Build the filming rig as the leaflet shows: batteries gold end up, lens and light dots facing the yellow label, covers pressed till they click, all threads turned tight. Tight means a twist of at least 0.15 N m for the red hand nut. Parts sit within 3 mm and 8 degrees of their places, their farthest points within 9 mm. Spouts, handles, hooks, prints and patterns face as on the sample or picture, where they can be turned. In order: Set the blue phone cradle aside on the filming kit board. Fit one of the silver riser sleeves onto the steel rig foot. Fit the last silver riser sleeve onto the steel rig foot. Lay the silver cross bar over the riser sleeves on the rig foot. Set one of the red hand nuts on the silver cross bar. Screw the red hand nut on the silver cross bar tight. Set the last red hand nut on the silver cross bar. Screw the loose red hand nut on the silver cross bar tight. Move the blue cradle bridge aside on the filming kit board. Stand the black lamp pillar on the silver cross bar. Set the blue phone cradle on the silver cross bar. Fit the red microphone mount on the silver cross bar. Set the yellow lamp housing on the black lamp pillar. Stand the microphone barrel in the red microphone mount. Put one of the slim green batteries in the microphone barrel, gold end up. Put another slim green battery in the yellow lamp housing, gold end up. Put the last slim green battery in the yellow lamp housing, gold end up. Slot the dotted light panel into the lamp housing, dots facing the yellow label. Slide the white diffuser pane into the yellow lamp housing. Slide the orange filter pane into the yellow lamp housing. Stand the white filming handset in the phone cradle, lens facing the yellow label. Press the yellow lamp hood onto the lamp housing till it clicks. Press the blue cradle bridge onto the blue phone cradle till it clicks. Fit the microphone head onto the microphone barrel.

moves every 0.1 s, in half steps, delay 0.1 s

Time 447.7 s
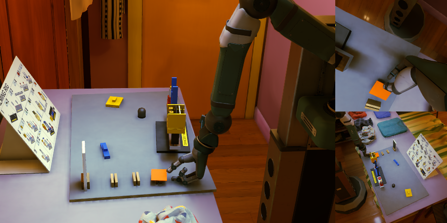C528 R508716553415550513549586485005t515532625i516561626m506543575e556578546

R487500500
R475500499
R473502500
R477502500
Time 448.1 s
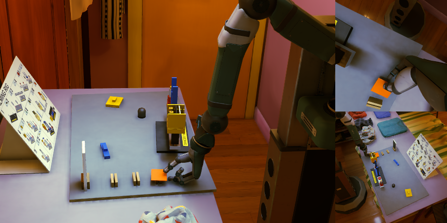C528 R505716553415550513549586485005t515532625i516561626m506543575e555578546

R485500500
hold
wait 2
Rt500506500i500494500
hold
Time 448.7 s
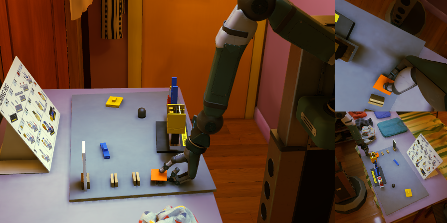C528 R502716553415550513549586485005t515532625i516561626m506543575e555579546

Ri501494500
Rt500505500i501493500
Rt500505500
Rt500504498i500495498m500500499
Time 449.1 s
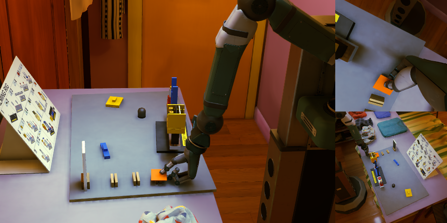C528 R502716553415550513549586485000t515538625i516556626m506543575e555579546

Rt501509496i501492496m500500497
Rt501513494i502489495
Rm500500497
Rt501512496m500500497
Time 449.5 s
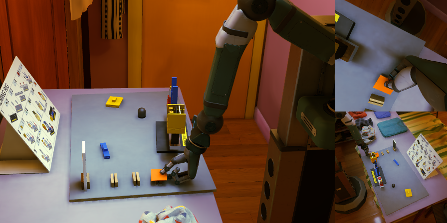C528 R502716553415550513548586485000t515539624i517553625m506544572e555579546

Rm500500497
Rm500500497
hold
R502490499i502491497m500500497
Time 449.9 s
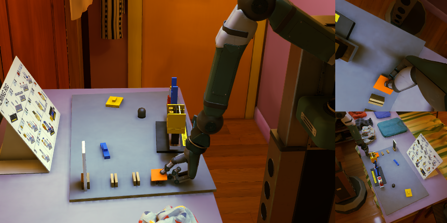C528 R502716553415550513548586485000t515539624i517553625m506544569e555579546

R502474499
R501452498498504501500
R503432495494512502500t502511496m500500497
R505426488488524503500
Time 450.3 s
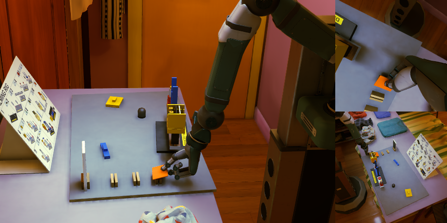C528 R503711553415550514548586484000t515540624i517553625m506544566e558574546

R509438481481538506500
R510454476475546507500m500501498
R510464476473548508500
R510470476473548506500
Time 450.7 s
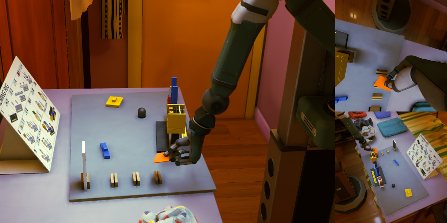C528 R504697550418550529538584462000t516540624i517553625m506544563e567564543

R510472476473548506500
R510474476471548507500
R509472474471548507500
R510472476470548505500
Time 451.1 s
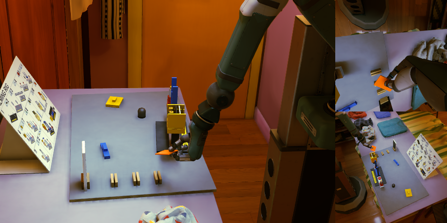C528 R507691546429554546515575435000t516540624i517553625m506545562e573559540

R508472479470546505500
R506472479470546505500
R506472479468546503500
R509472481468546503500
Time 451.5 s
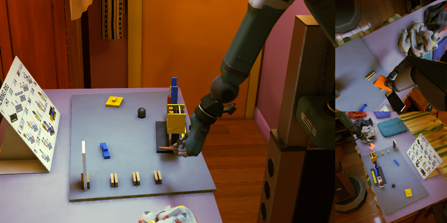C528 R509685542445563555487559420000t516540624i517553625m506545562e579555539

R509472481468546503500
R509474483468546503500
R508474483468546503500
R508472483468546503500
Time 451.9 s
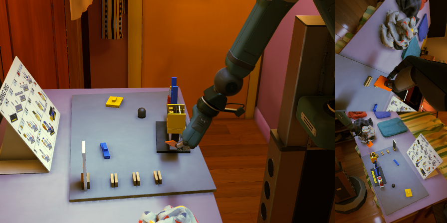C528 R512680538463575554457538418000t516540624i517553625m506545562e585551539

R508472485468544503500
R509474487468544503500
R509474487465544502500
R509474487465544502500
